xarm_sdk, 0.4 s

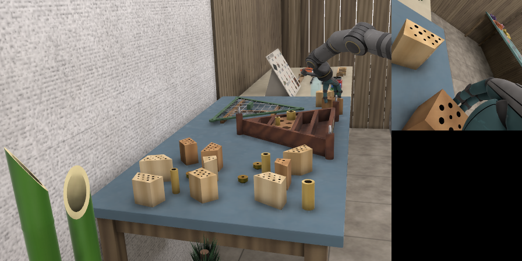R 379 -475 64, 0 0 -100, -65 -76 0, 50, tips 13 8 105, 20 72 106, 6 69 105. Base. Camera 291 1367 491, 35 -89 -28, -93 -35 -8
arm.set_servo_cartesian([379.3, -475.0, 64.5, -180.0, 0.2, -40.4])
arm.set_gripper_position(525)
arm.move_thumb(12.6, 7.7, 104.6)
arm.move_index(20.2, 71.7, 105.7)
arm.move_middle(5.7, 68.6, 105.5)
base.move(0.0, 0.0, 0.0)

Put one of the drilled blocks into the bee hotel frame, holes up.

arm.set_gripper_position(471)
arm.move_thumb(12.7, 8.2, 104.6)
arm.move_index(20.2, 64.6, 105.7)
arm.move_middle(5.7, 66.2, 105.5)
base.move(-0.1, 0.1, 0.0)
